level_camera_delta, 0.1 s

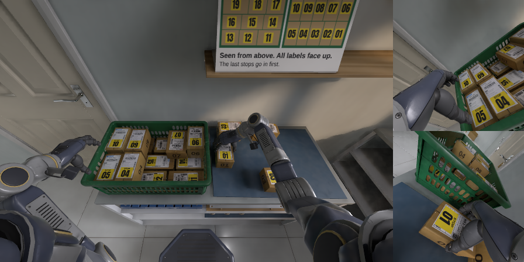R 152 666 426, 0 100 0, -100 0 4, 84, tips 16 -2 125, 21 98 126, 4 96 125, -13 96 122, -27 95 107. L -382 472 271, 1 97 25, 1 25 -97, 90, tips 15 6 125, 21 -99 125, 4 -99 125, -13 -99 121, -28 -100 105. Base. Head 0 50. Camera 748, 0 77 64, 100 0 0

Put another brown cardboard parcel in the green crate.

R500494500500500500485t500525501i500490502m500490500r500495501l500500500 L500500500500500500501t500500500i500500501r500500500l500500500 B500500500
